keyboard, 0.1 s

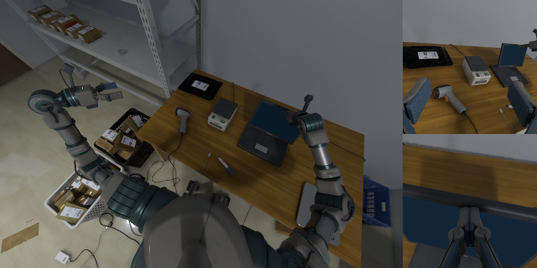R 474 596 437, 21 68 71, 96 0 -28, 0. L -331 396 410, 81 25 53, 58 -27 -77, 96. Base. Head 23 62. Camera 1557, 0 89 46, 100 0 0

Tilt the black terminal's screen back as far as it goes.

R> d2 w2
